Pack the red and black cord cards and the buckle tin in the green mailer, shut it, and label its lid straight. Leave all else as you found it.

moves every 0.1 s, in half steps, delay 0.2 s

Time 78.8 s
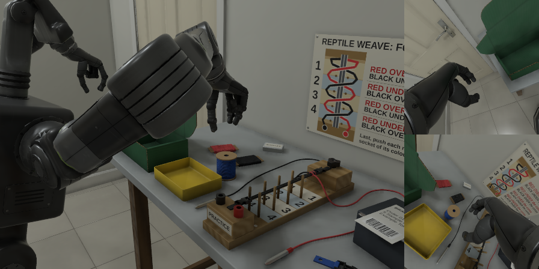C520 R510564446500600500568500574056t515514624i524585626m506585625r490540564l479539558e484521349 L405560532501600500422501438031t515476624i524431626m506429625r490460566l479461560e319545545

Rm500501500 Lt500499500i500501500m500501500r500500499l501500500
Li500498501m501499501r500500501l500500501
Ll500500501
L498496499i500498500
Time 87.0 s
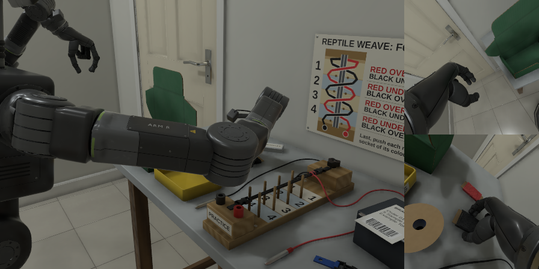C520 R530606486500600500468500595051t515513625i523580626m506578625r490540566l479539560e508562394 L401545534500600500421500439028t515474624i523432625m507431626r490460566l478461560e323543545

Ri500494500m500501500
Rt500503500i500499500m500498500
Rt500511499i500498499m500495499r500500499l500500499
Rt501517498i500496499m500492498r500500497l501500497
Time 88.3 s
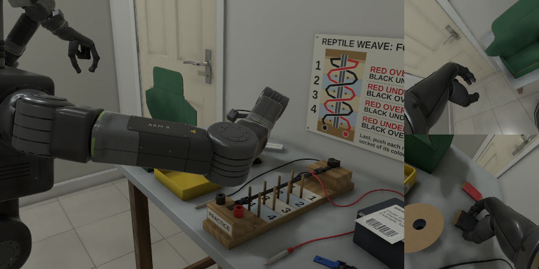C520 R530606486500600500468500595045t515515625i524575626m507575625r491540559l479539554e508562394 L401545534500600500421500439028t515474624i523432625m507431626r490460566l478461560e323543545

R497426495r499501499l500501499
R496416486500502500500
R489414472500506500500e505462476
R482418453500510500500m499492498r500501499l500501499
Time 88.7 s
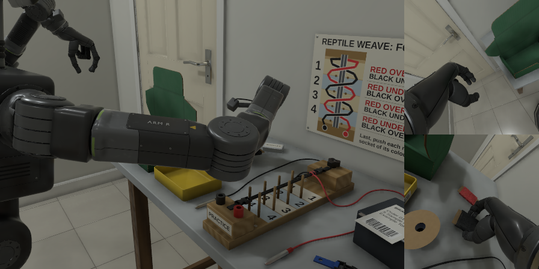C520 R530596485500600500468500595045t515515625i524575626m507575625r490541557l479540552e509559394 L401545534500600500421500439028t515474624i523432625m507431626r490460566l478461560e323543545

R476422431500514500500
R467428420499518502500
R459430418499522502500
R449434429500528500500
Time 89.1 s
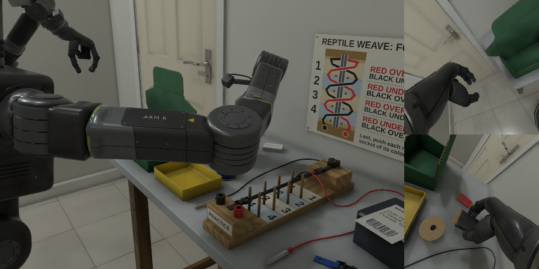C520 R527580477500600501474500597045t515515625i524575626m506575625r490542556l478542551e509552384 L401544534500600500421500439028t515474624i523432625m507431626r490460566l478461560e323543545

R437444445500534500500
R427454463499538502500
R423466478499538502500
R423476493499538502500
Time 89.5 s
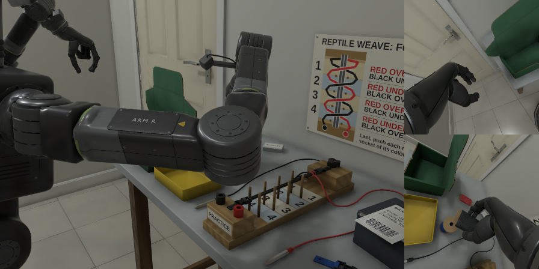C520 R517568462500600501493499600045t515515625i524575626m506575625r490542556l478542551e507548368 L401544534500600500421500439028t515474624i523432625m507431626r490460566l478461560e323543545

R423482501499538502500e501480504
R424482505500540500500
R422484505500540500500
R421484507499540502500
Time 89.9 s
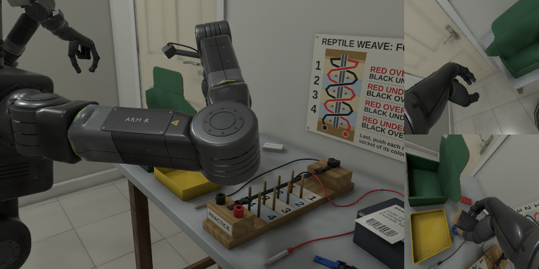C520 R502562460500600501519499598045t515515625i524575626m506575625r490542556l478542551e505545364 L401545534500600500421500439028t515474624i523432625m507431626r490460566l478461560e323543545

R421486507499538502500
R422488511499538502500
R422492517500540500500
R420502531500540500500
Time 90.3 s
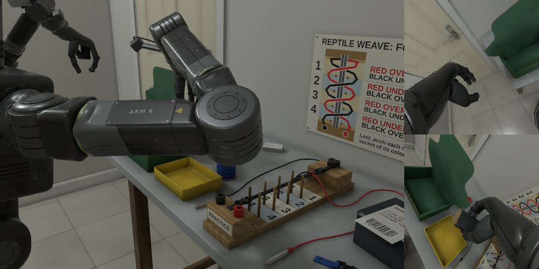C520 R485559462500600501548500588045t515515625i524575626m506575625r490542556l478542551e508539377 L401544534500600500421500439028t515474624i523432625m507431626r490460566l478461560e323543545

R420514546499538502500e491446628
R426526562499534502500e477432626
R439536574498530499500e465424617
R449546583500524500500e460444613
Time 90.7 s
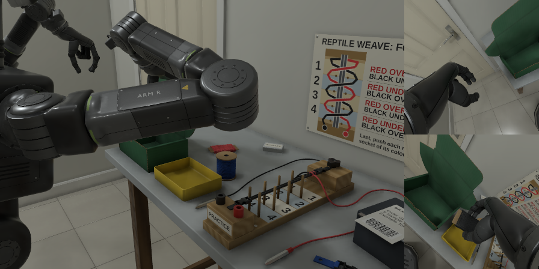C520 R469561469499600500569500572045t515515625i523575626m506575625r490542556l478542551e507529401 L401545534500600500421500439028t515474624i523432625m507431626r490460566l478461560e323543545

R457550586502520501500e456476610
R467548574502516501500e464506596
R476536556502512501500e471514573
R486522535e482510543
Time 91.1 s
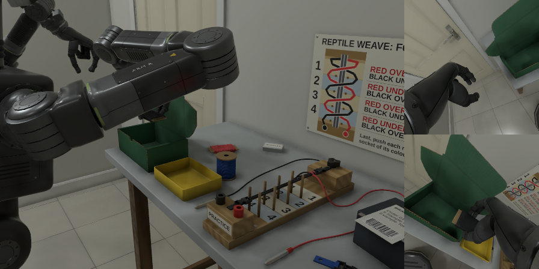C520 R459571486500600500580500560045t515515625i523575626m506575625r490542556l478542551e499522423 L400545534500600500421500439028t515474624i523432625m507431626r490460566l478461560e323543545

hold
R498500499
hold
hold
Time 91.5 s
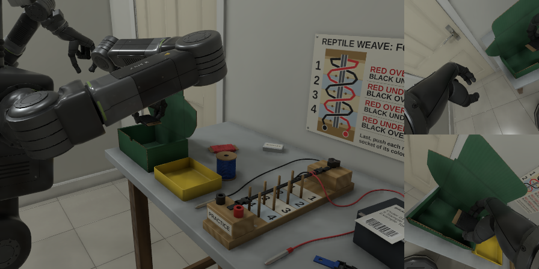C520 R457574493500600500583500556045t515515625i523575626m506575625r490542556l478542551e497523428 L400544534500600500421500439028t515474624i523432625m507431626r490460566l478461560e323543545

R501498498500502500500
hold
R502508499
R508526500
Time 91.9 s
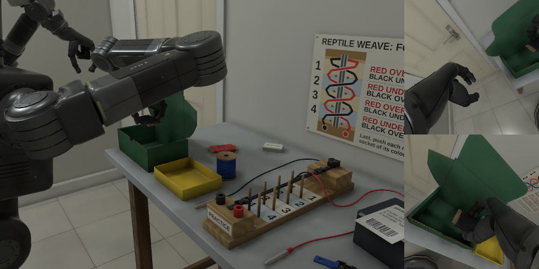C520 R457575493500600500583500556045t515515625i523575626m506575625r490542556l478542551e497523428 L400545534500600500421500439028t515474624i523431625m507431626r490460566l478461560e323543545

R513550504
R517570507
R517580507500500500500
R512582503
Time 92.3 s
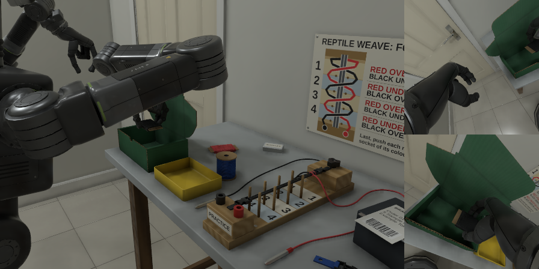C520 R458580493500600500583500556045t515515625i523575626m506575625r490542556l478542551e498526428 L400545534500600500421500439028t515474624i523432625m507431626r490460566l478461560e323543545

R504574499500500500500e504538507
R501560498e499530510
R501546498e500524506
R501536498
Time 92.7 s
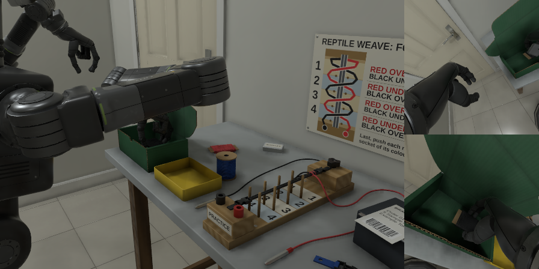C520 R460597495500600500583500556045t515515625i523575626m506575625r490542556l478542551e499536430 L400545534500600500421500439028t515474624i523432625m507431626r490460566l478461560e323543545

R501526496t500508499i500496499m500496499
R499512498t500501500i500499500m500499500
Rt500499500i500501500m500501500
Rt500499500i500502500m500502500
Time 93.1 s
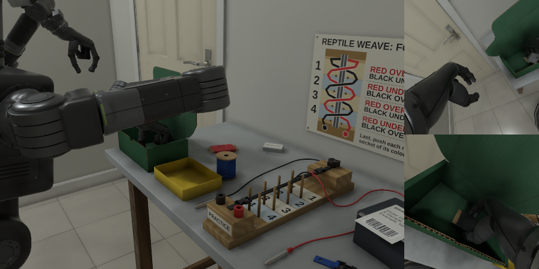C520 R460605495500600500583500556045t515515625i524575626m506575625r490542556l478542551e499540431 L400545534500600500421500439028t515474624i523431625m507431626r490460566l478461560e323543545

Rt500498500i500503500m500502500
Rt500497500i500503500m500503500
Rt500496500i500503500m500503500
Rt500499500i500504500m500505500r500500501l500500501
Rm500503500
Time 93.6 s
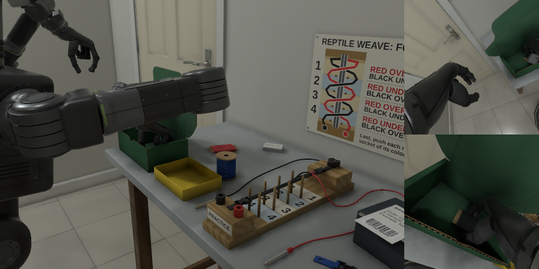C520 R460605495500600500583500556052t515511625i524578626m506578625r490542556l478542551e499541431 L400545534500600500421500439028t515474624i523432625m507431626r490460566l478461560e323543545

Rm500502500
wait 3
R501498496
R503498497
hold
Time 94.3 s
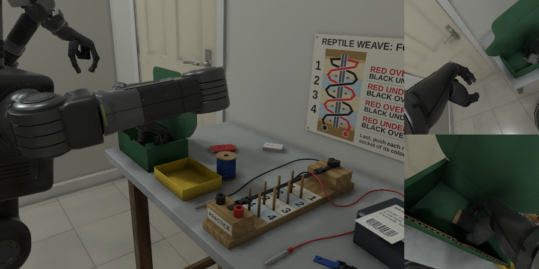C520 R460605495500600500583500556056t515510625i524582626m506581625r490542557l478542552e499541431 L400545534500600500421500439028t515474624i523432625m507431626r490460566l478461560e323543545

hold
hold
R501476498
R499452498
R497428497t500501500r500500502l500499501
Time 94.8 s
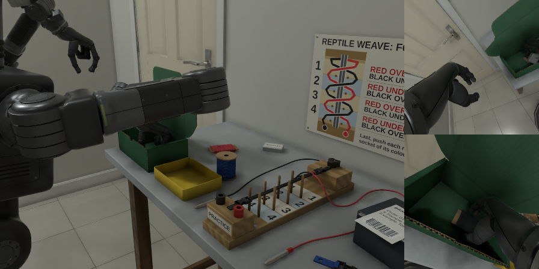C520 R461605495500600500583500556056t515510625i524582626m506581625r490542557l478542552e499541431 L400545534500600500421500439028t515474624i523432625m507431626r490460566l478461560e323543545

R495416495500498500500r500500504l501498504e496450491
R493404490t500501500r500499503l500499503e496438486
R488396478500498500500t500497500i500503500m500504500r500497504l501498504
R493404452500496500500t500494500i500507500m500507500r500498504l501498503
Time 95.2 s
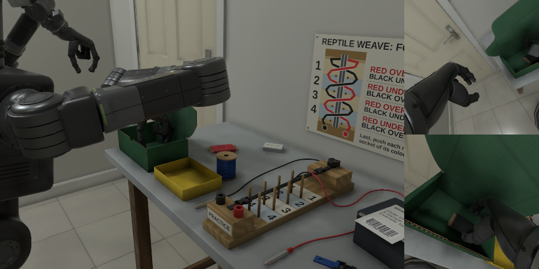C520 R460593494500600500583500556056t515511625i524582626m506582625r490542559l478541553e499534429 L400545534500600500421500439028t515474624i523432625m507431626r490460566l478461560e323543545

R502414428500492500500i500506500l501499504
R509424411499490502500r500500502l500500502
R511428403499490502500r500500502
R512432399499490502500l500500501e515460390
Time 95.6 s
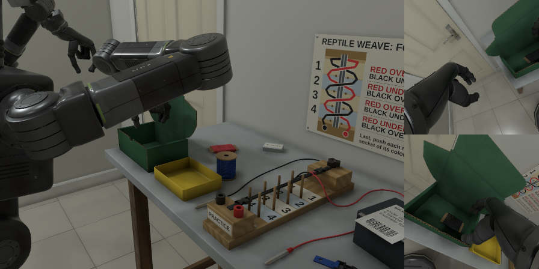C520 R459574486500600500581500558066t515506625i524587626m506587625r490540564l479538558e500523422 L400545535500600500421500439028t515474624i523432625m507431626r490460566l478461560e323543545

R513434402499488502500r500501501e505458379
R517434403499486502500e503476372
R526436408499482502500
R541446420501474502500
